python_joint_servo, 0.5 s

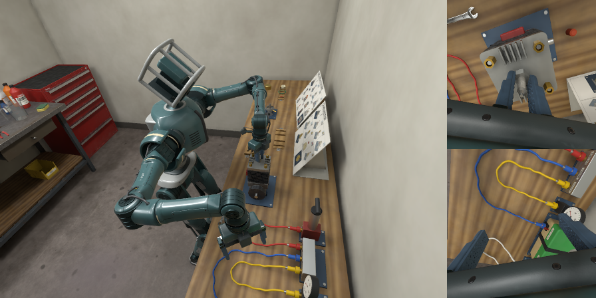R joints 125 75 -113 88 -84 95 -113, 453 -484 308, 12 -1 -99, 82 57 9, 110. L joints 103 17 -98 99 102 -84 50, 415 10 234, 0 0 -100, 50 86 0, 20. Torso joints 429. Base. Camera 548 -825 992, -27 73 -63, 96 28 -9
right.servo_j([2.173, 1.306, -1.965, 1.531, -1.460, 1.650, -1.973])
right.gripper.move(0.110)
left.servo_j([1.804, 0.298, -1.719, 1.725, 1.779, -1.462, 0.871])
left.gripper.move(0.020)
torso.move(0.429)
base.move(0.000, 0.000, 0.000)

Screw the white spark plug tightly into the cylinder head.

right.servo_j([2.175, 1.306, -1.965, 1.532, -1.460, 1.651, -1.972])
left.servo_j([1.753, 0.303, -1.657, 1.727, 1.733, -1.520, -0.189])
left.gripper.move(0.014)
